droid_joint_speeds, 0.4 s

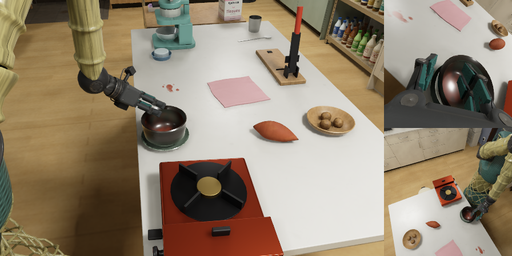R joints 137 -10 20 132 -128 -52 -21, 648 -119 101, 69 -32 -65, -30 -94 15, 55. Torso joints 579. Camera -11 -744 707, 64 46 -62, 58 -82 0

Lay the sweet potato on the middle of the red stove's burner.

[0.25, 0.02, 0.05, 0.07, 0.15, 0.14, -0.15, 0.51, -0.001]
